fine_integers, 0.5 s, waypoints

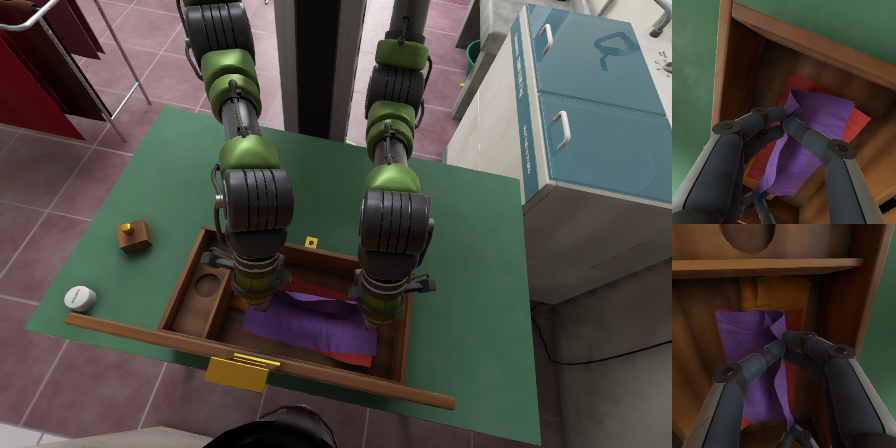R 691 83 70, -18 -1 -98, -98 -5 18, 0, tips 0 -7 145, 12 6 145, -12 6 145. L 684 253 71, -17 -5 -98, 95 25 -17, 0, tips 0 7 144, 12 -6 145, -12 -6 145. Base. Camera 860 191 651, -48 -2 -88, -19 98 8
69105,8342,6954,21750,-20739,-1809,0,0,-662,14490,1152,622,14476,-1151,614,14516,68367,25346,7097,-18521,-23992,2140,0,0,713,14448,1152,-605,14473,-1151,-587,14472,0,0,0

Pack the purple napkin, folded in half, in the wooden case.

67864,8320,4341,21059,-19814,-3096,0,0,-526,14425,1151,513,14432,-1152,429,14438,66835,25384,4577,-17844,-23285,3658,0,0,441,14387,1152,-390,14403,-1152,-466,14422,3,-57,-1
